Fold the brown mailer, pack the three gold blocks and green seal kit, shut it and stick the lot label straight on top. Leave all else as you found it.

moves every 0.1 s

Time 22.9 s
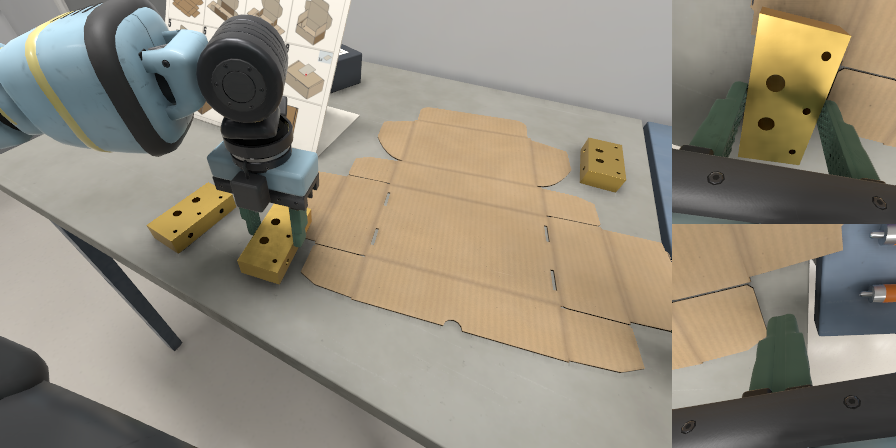C548 R591585284500600500595500470000e635539221 L482584318500600500595500470055e404537309 E519547

L519500489
L503499499500500500500
L499498501
hold
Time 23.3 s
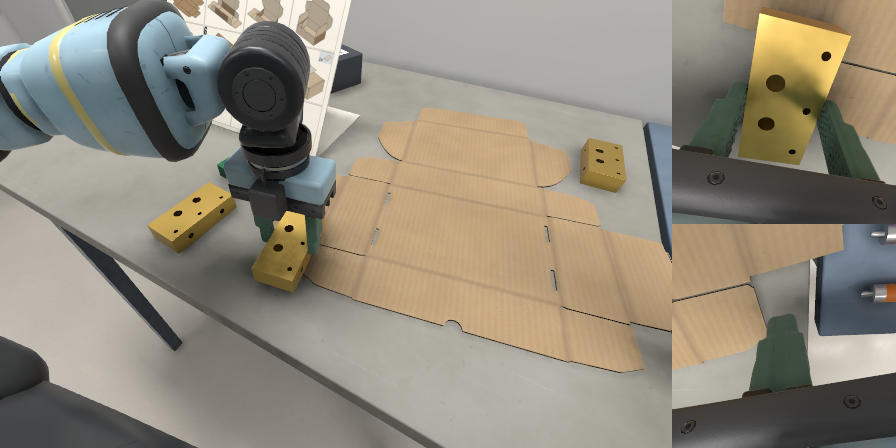C548 R591585284500600500595500470000e635539221 L485585317500600500596500470055e409537310 E519547

L495491503500501500500
L485477507500503500500
L474473513500504500500
L466480517500504500500
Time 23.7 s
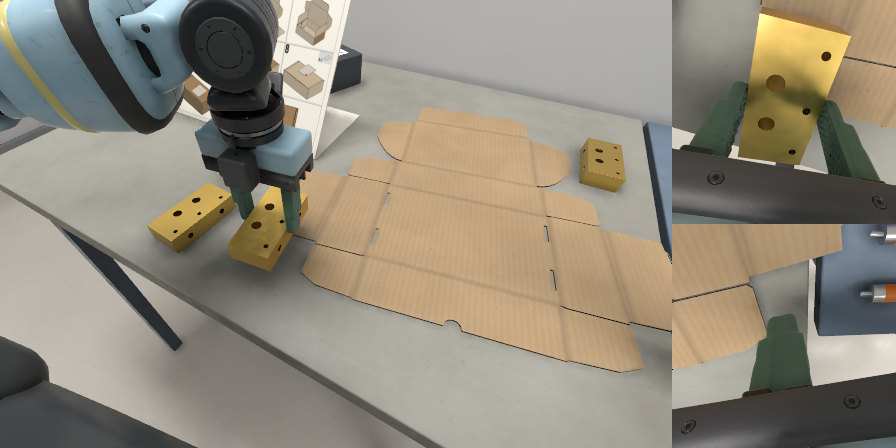C548 R591585284500600500595500470000e635539221 L476577321500600500594500466055e404535308 E519547

L461490520500504500500
L458495521500504500500
L457498521500505500500e470501483
L457499522500505500500e472501482
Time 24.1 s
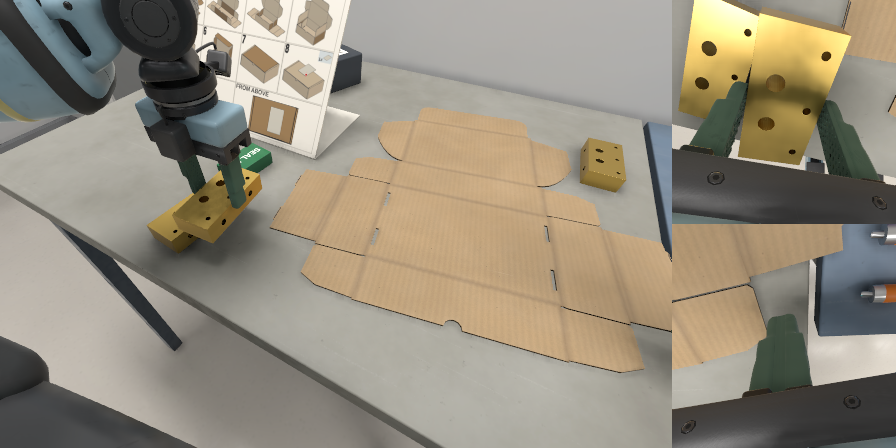C548 R591585284500600500595500470000e635539221 L458575330501600500591499459055e390535301 E519547

L458499521500504500500e476502483
L458499521500504500500
L457499522500504501500
L457499522500504501500
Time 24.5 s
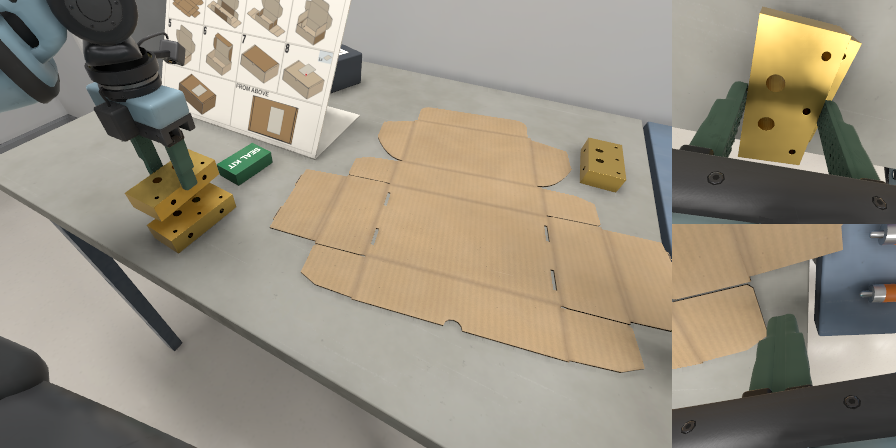C548 R591585284500600500595500470000e635539221 L438575339500600499589500454055e381537294 E519547

L458498521501505500500
L458498521501505500500
L460502521500504500500
L463508519500503500500
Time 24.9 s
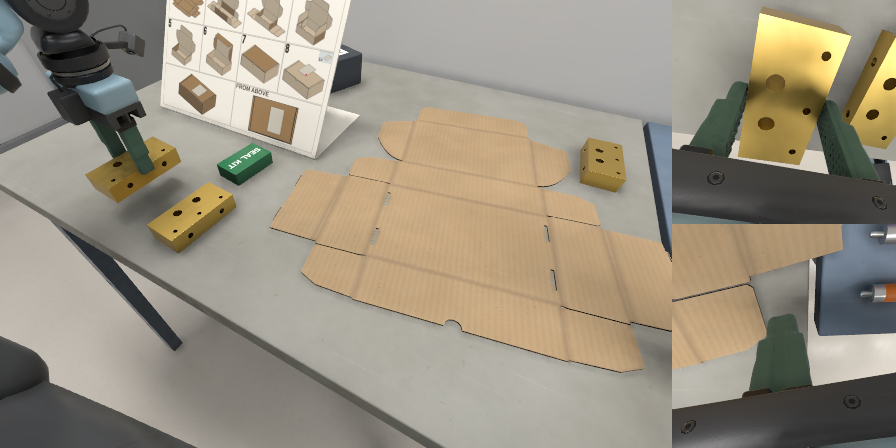C548 R591585284500600500595500470000e635539221 L420576348501600500585499448055e376539289 E519547

L470515516e494501495
L479521512
L488522508
L495520503
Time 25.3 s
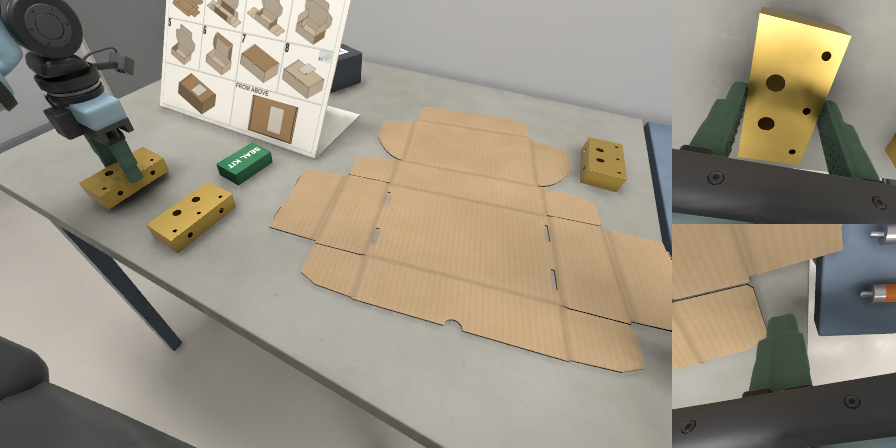C548 R591584284500600500595500470000e635539221 L412585353500600500585500447055e374540287 E519547

L499515500500500500523
hold
hold
hold
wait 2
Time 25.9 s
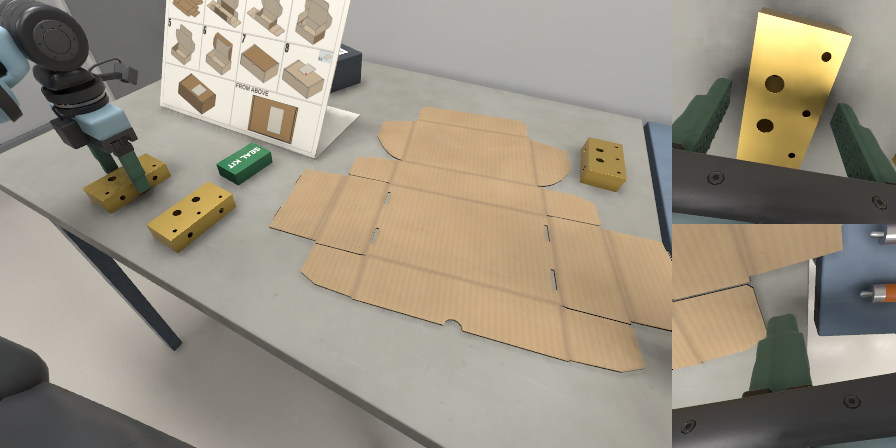C548 R591584284500600500595500470000e635539221 L412588353500600500585500447078e373541287 E519547

L502486500
L506473498
L518475489
L530485480500500500460
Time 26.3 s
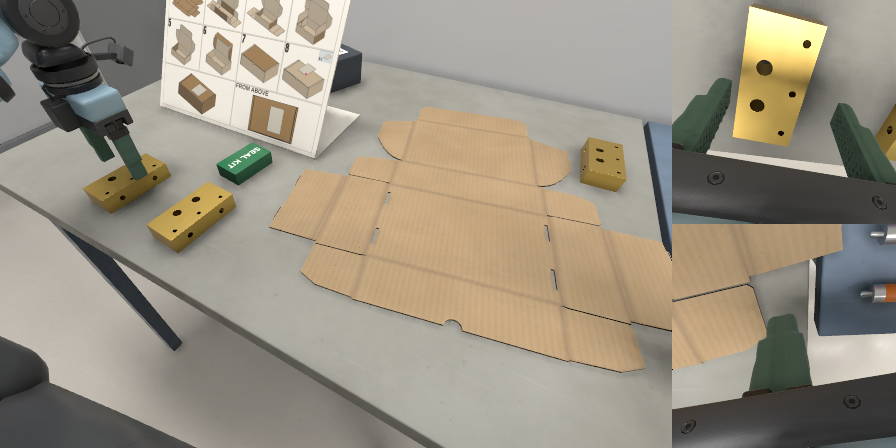C548 R591584284500600500595500470000e635539221 L415580351500600500585500447078e374539287 E519547

L539494475500500500460
L542499474500500500460e506495507
L544501473500501500460
L544500472500500500460
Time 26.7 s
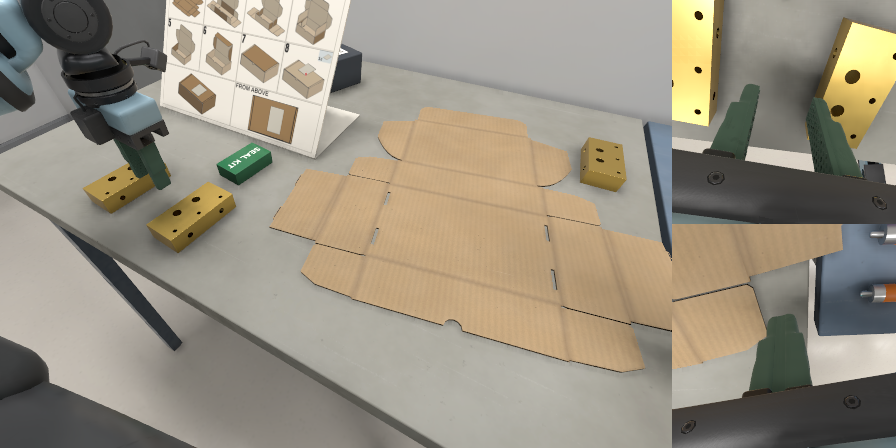C548 R591584284500600500595500470000e635539221 L434578340500600501585500447031e377538290 E519547

L544501472499500500469
L543502474
L539508476
L533517479e515501512
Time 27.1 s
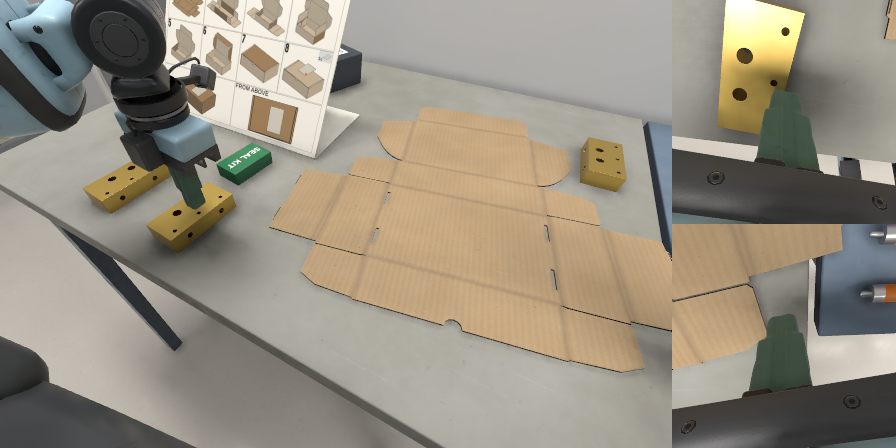C548 R591584284500600500595500470000e635539221 L452580328500600500585500447000e384538297 E519547

L518528488
L502534499
R500500500 L490524506
L483507511
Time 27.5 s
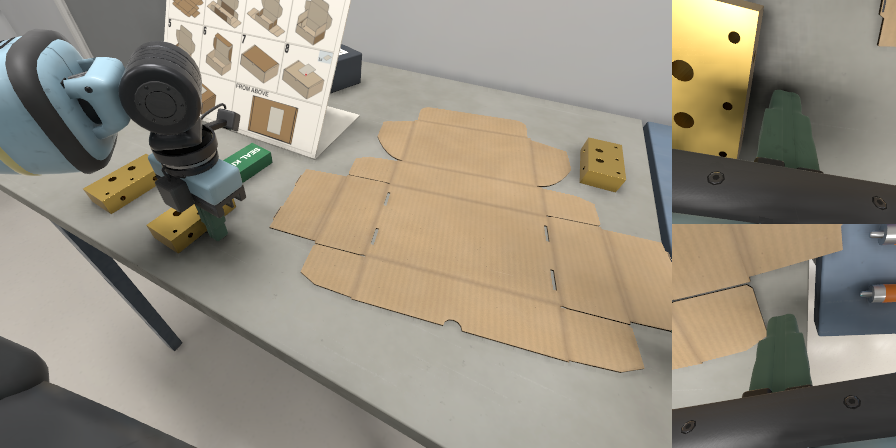C548 R591585284500600500595500470000e635539221 L455592327500600500585500447000e385542297 E519547

L481500512
L481500512
L480501513
L483499511
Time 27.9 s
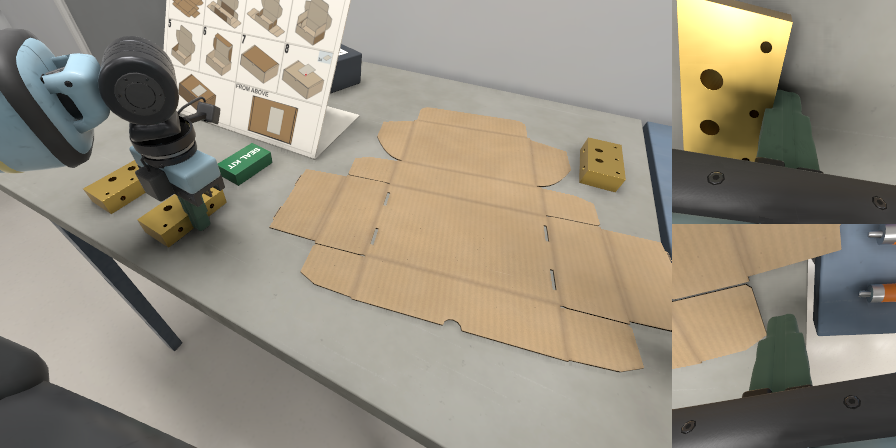C548 R591585284500600500595500470000e635539221 L447592332500600500585500447000e380543294 E519547

L504492499500498500500
L527484486500496500500e514492512
Re500498500 L541480479501494501500e523488518
L545482479501491501500
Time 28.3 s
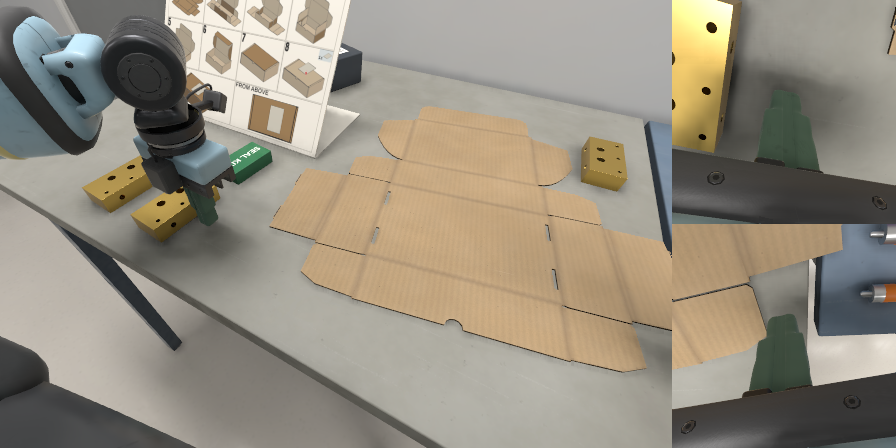C548 R591584284500600500595500470000e635538221 L456586328500600500587500452000e385539298 E519547

L547489480500490500500
L548496480499490500500
L550501482500490500500e540495520
L547505484500491499500
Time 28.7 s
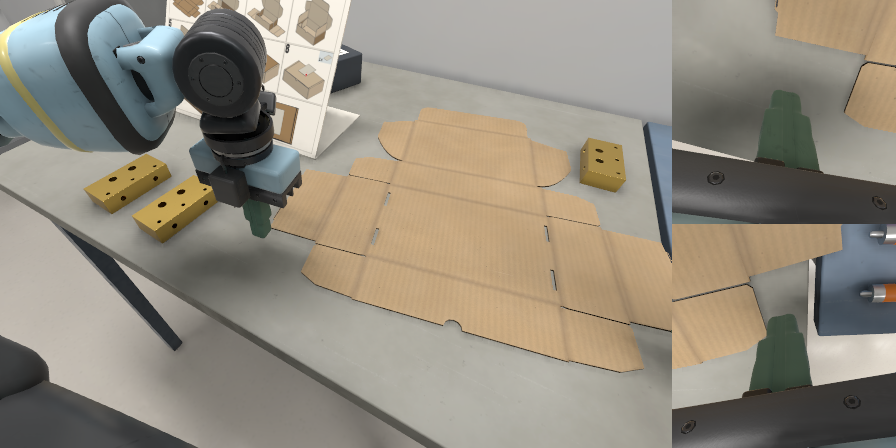C548 R591585284500600500595500470000e635539221 L478584320499600500594501466000e402538308 E519547

L528504490500494499500
hold
L500499500
hold
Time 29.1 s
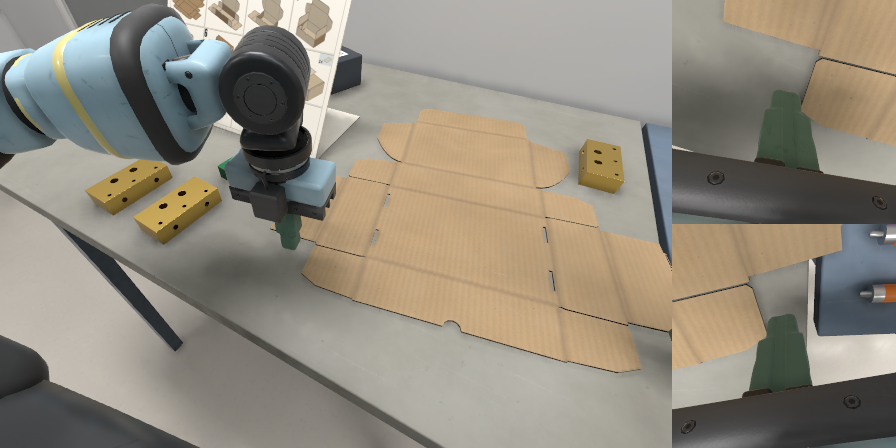C548 R591586285500600500595500470000e635539221 L485585317500600500596500471000e409538311 E519547

R500502500 L500502500
R500514502 L500515502
R499526503 L500527502
R499527502 L500527502
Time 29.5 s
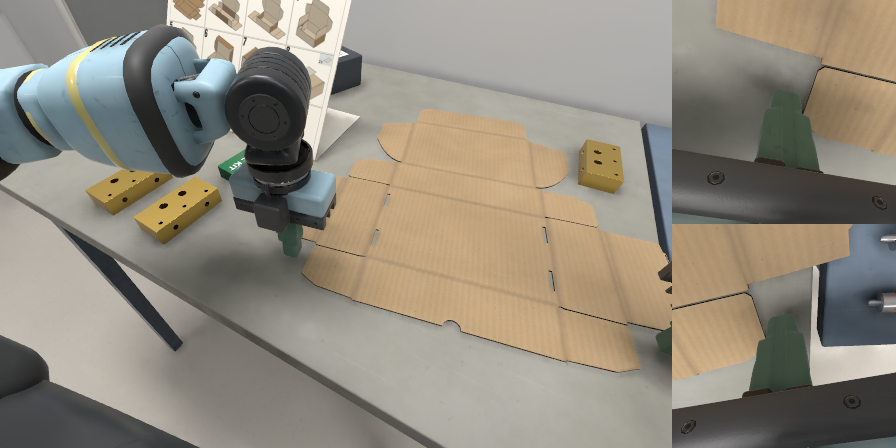C548 R591592285500600500595500470000e635541222 L485592318500600500596500471000e408542311 E519547

R498519501 L501519500
R494510502 L506513498
R488508504 L511513496
R487508504499499501500 L513513496
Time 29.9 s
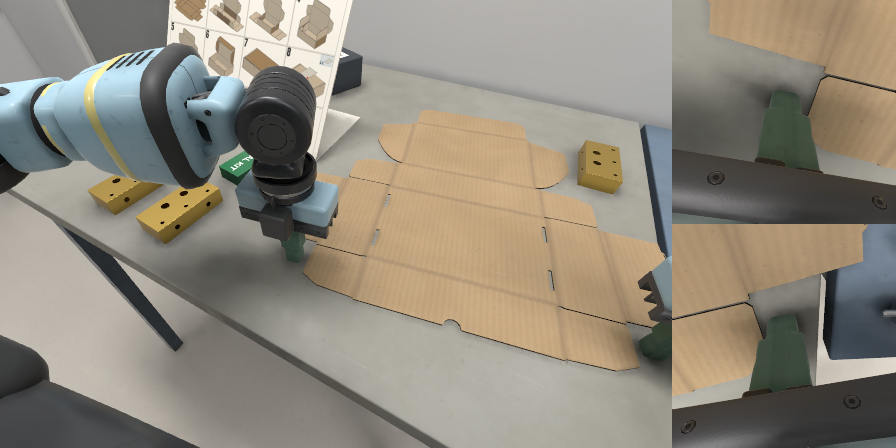C548 R590595286501600500595499470000e635543224 L485594319499600501596502471000e410543312 E519547

hold
hold
hold
R496506502 L511509496
